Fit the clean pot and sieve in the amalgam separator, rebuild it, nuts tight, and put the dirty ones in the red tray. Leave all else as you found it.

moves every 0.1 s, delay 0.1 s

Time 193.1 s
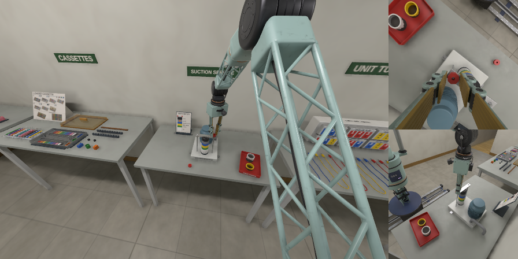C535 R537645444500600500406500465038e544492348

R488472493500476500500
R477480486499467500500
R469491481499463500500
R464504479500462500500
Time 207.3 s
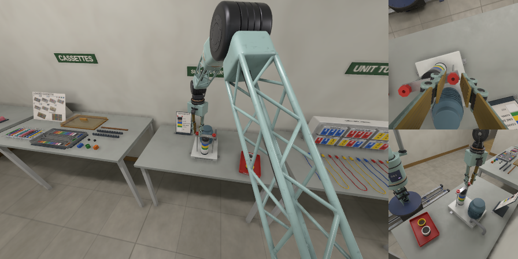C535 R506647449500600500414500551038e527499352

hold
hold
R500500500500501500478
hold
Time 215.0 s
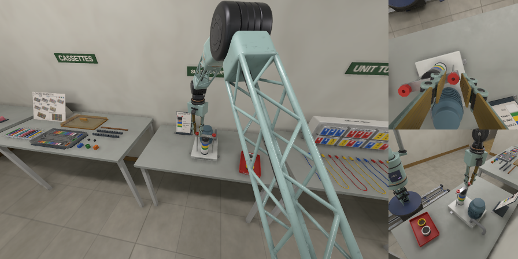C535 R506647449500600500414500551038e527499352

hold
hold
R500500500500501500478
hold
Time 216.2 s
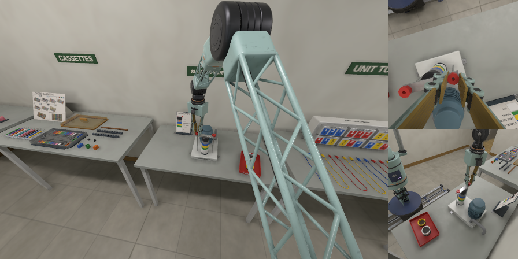C535 R506647449500600500421500561027e527499352

R500500500500542500500
R500500500500542500500
R500500500500541500500
R500500500500541500500
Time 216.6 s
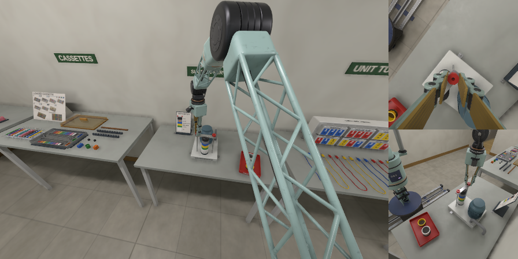C535 R506647449500600500470500595027e527499352

R500500500500542500500
R500500500500542500500
R500500500500541500500
R500500500500541500500
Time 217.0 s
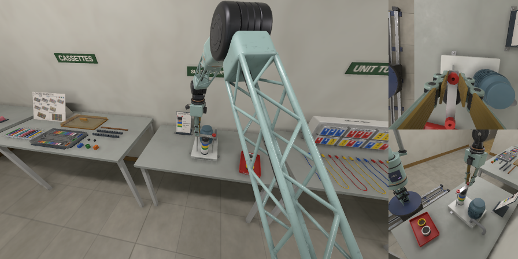C535 R506647449500600500524500597027e527499352

R500500500500542500500
R500500500500542500500
R500500500500541500500
R500500500500541500500
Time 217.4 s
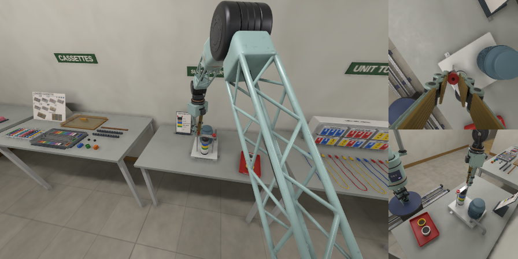C535 R506647449500600500580500560027e527499352

R500500500500542500500
R500500500500542500500
R500500500500542500500
R500500500500541500500
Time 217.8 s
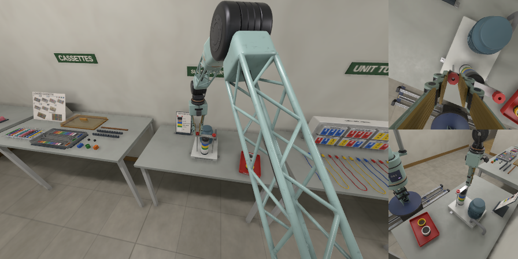C535 R506647449500600500600500503027e527499352

R500500500500541500500
R500500500500542500500
R500500500500542500500
R500500500500541500500
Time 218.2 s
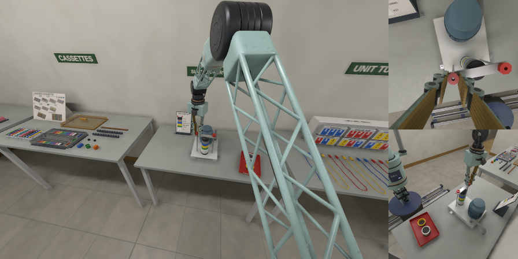C535 R506647449500600500583500444027e527499352

R500500500500541500500
R500500500500542500500
R500500500500542500500
R500500500500541500500
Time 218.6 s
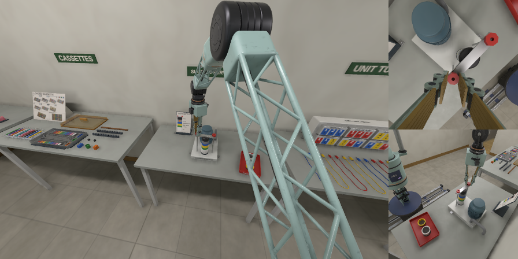C535 R506647449500600500536500407027e527499352

R500500500500541500500
R500500500500542500500
R500500500500540500500
R500500500500530500500
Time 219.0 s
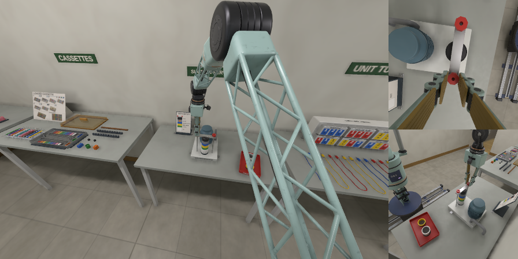C535 R506647449500600500476500403027e527499352

R500500500500518500511
R500500500500509500500
hold
hold
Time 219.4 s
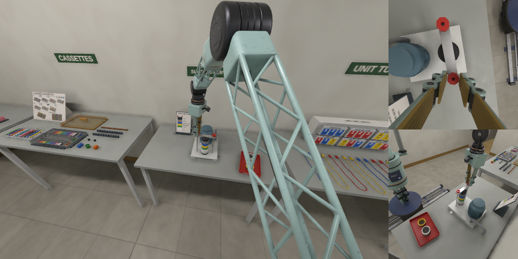C535 R506647449500600500453500412038e527499352

hold
hold
R500500500500483500500
R500500500500465500500
R500500500500458500500
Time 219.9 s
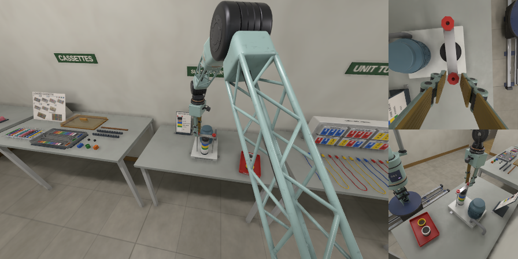C535 R506647449500600500468500405038e527499352

R500500500500458500500
R500500500500458500500
R500500500500459500500
R500500500500459500500
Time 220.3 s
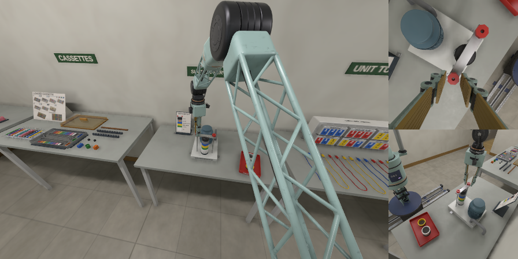C535 R506647449500600500529500404038e527499352

R500500500500458500500
R500500500500458500500
R500500500500459500500
R500500500500459500500
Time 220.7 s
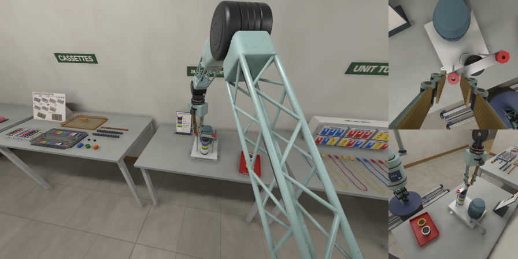C535 R506647449500600500579500439038e527499352

R500500500500458500500
R500500500500458500500
R500500500500459500500
R500500500500459500500
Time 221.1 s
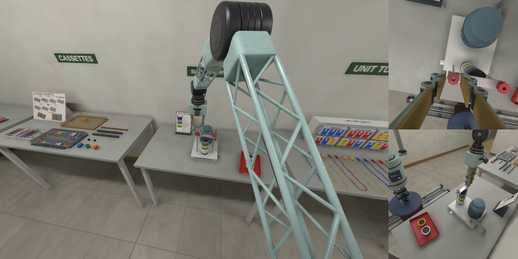C535 R506647449500600500600500496038e527499352

R500500500500458500500
R500500500500458500500
R500500500500459500500
R500500500500459500500
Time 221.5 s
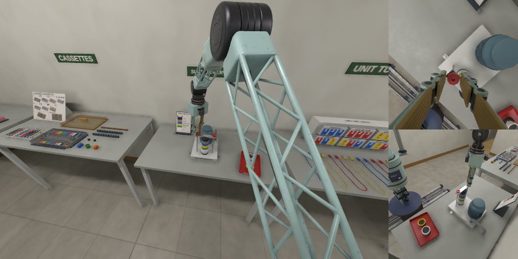C535 R506647449500600500584500554038e527499352

R500500500500458500500
R500500500500458500500
R500500500501459500500
R500500500501459500500
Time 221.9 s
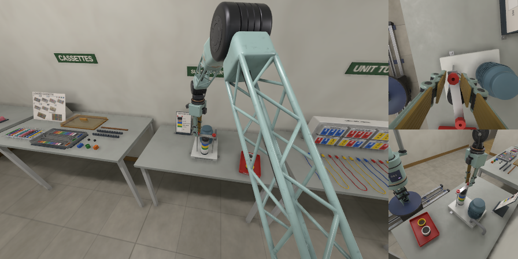C535 R506647449500600500544501590038e527499352

R500500500500458500500
R500500500500458500500
R500500500500458500500
R500499499500459500500
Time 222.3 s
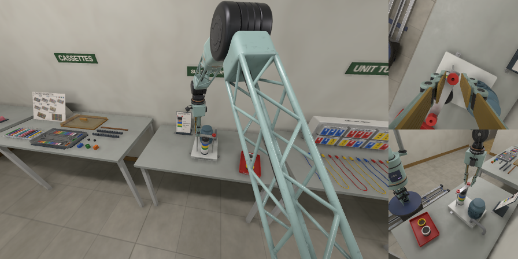C535 R506647449500600500476500597038e527499352

R500500500500459500500
R500500500500458500500
R500500500500460500500
R500501500500470500500
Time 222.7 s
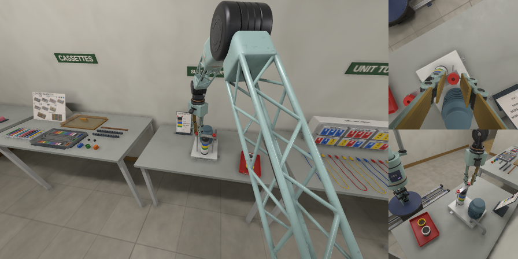C535 R506647449500600500430500571038e527499352

R500500500500482500500
R500500500500492500500
hold
R500500500500500500500
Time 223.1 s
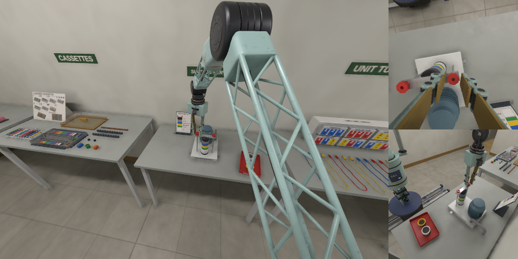C535 R506647449500600500411500546038e527499352

R500500500500500500478
hold
hold
hold
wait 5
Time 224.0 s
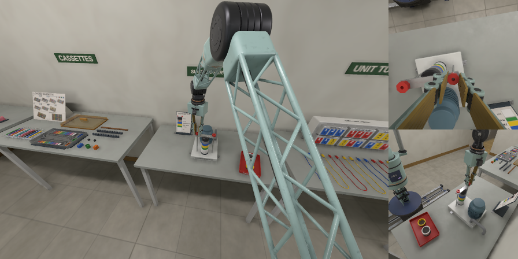C535 R506647449500600500411500546027e527499352

hold
R500500500500503500500
R500500500500517500500
R500500500500533500500
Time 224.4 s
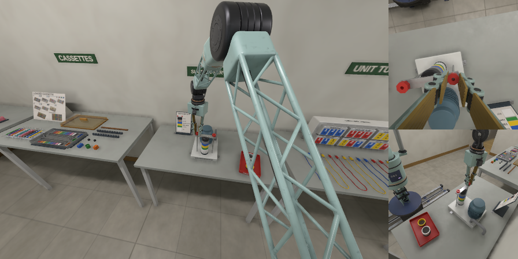C535 R506647449500600500412500547027e527499352

R500500500500541500500
R500500500500542500500
R500500500500541500500
R500500500500541500500
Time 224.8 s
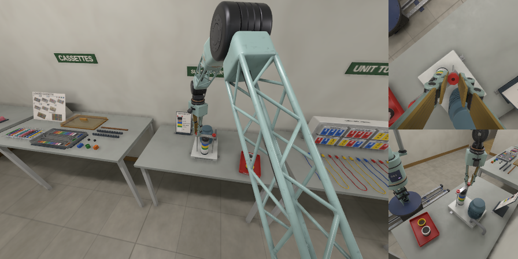C535 R506647449500600500449500586027e527499352

R500500500500542500500
R500500500500542500500
R500500500500542500500
R500500500500542500500
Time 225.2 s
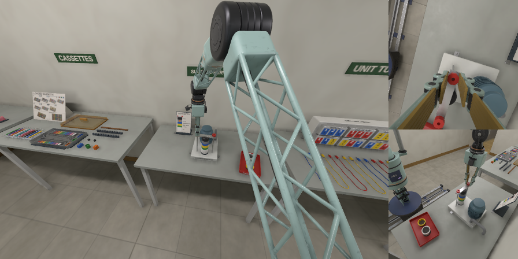C535 R506647449500600500508500600027e527499352

R500500500500542500500
R500500500500541500500
R500500500500541500500
R500500500500542500500
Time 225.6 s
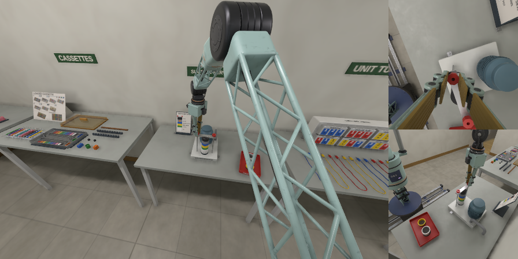C535 R506647449500600500564500577027e527499352

R500500500500542500500
R500500500500542500500
R500500500500542500500
R500500500500542500500
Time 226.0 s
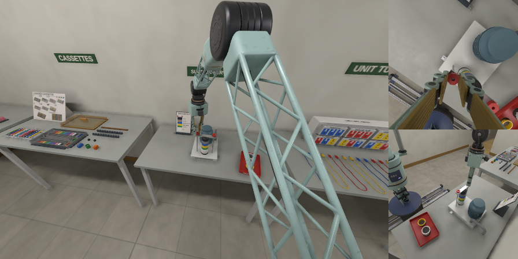C535 R506647449500600500597500525027e527499352

R500500500500542500500
R500500500500542500500
R500500500500541500500
R500500500500541500500
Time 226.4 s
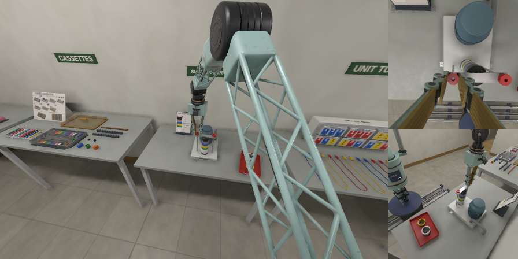C535 R506647449500600500593500464027e527499352

R500500500500542500500
R500500500500542500500
R500500500500542500500
R500500500500542500500
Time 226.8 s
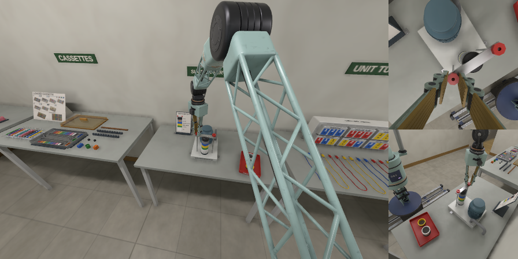C535 R506647449500600500556500417027e527499352

R500500500500542500500
R500500500500542500500
R500500500500542500500
R500500500500541500500
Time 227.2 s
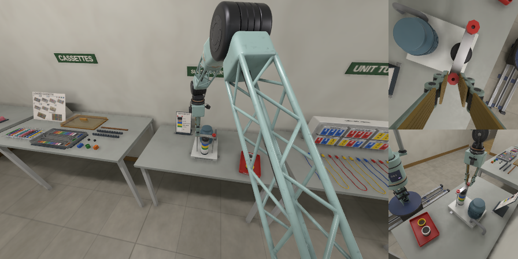C535 R506647449500600500497500400027e527499352

R500500500500541500500
R500500500500542500500
R500500500500542500500
R500500500500539500500
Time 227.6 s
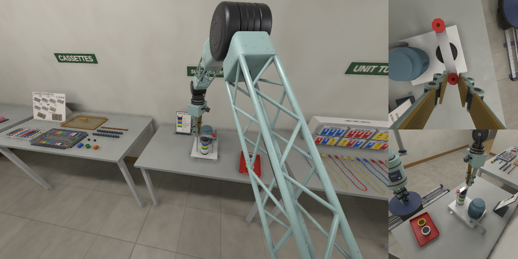C535 R506647449500600500440500420027e527499352

R500500500500529500500
R500500500500519500500
hold
hold
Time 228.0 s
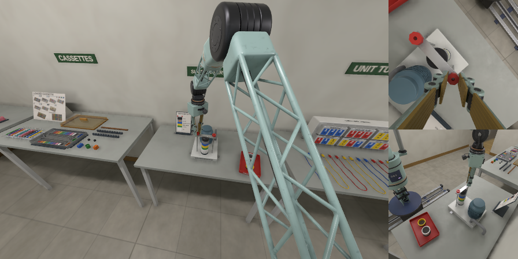C535 R506647449500600500413500451027e527499352

R500500500500503500510
R500500500500503500506
hold
hold
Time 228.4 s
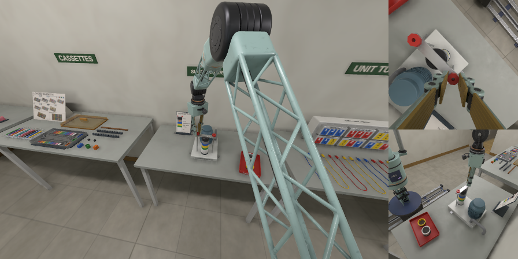C535 R506647449500600500412500453030e527499352

R500500500500501500514
R500493500
R500483499500500500516
R498473491
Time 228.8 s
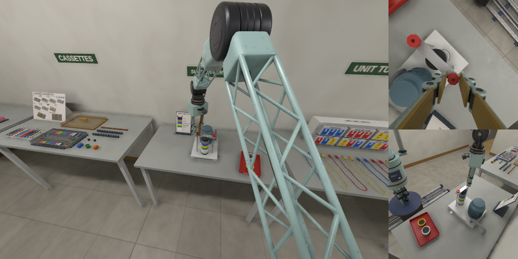C535 R506647449500600500411500454033e527499352

R497468482500500500540
R495465472500500500500
R495465466500500500536
R494467463
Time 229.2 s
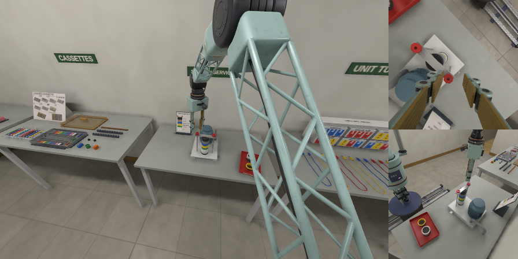C535 R505636444500600500411500454052e527489343

R494469464
R494477470
R496486477
R498495488
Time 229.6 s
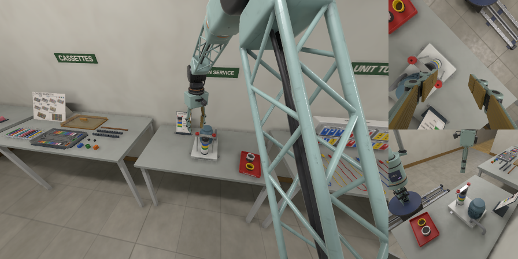C535 R502622429500600502411501454081e528476328

R500498496
R500500500
hold
hold
